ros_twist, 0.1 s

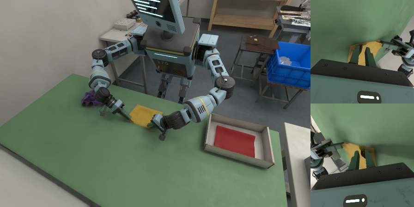R 616 -76 31, 1 73 -68, 0 -68 -73, 18. L 622 81 30, -1 -73 -68, -1 -68 73, 18. Base. Camera 1038 339 751, -60 -31 -73, -41 91 -5

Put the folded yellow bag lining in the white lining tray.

right_twist: {linear: {x: -0.006, y: -0.050, z: 0.013}, angular: {x: 0.00, y: 0.00, z: 0.00}}
right_gripper: {position: 0.020}
left_twist: {linear: {x: -0.007, y: 0.052, z: 0.014}, angular: {x: 0.00, y: 0.00, z: 0.00}}
left_gripper: {position: 0.020}
cmd_vel: {linear: {x: 0.000, y: 0.000}, angular: {z: 0.00}}
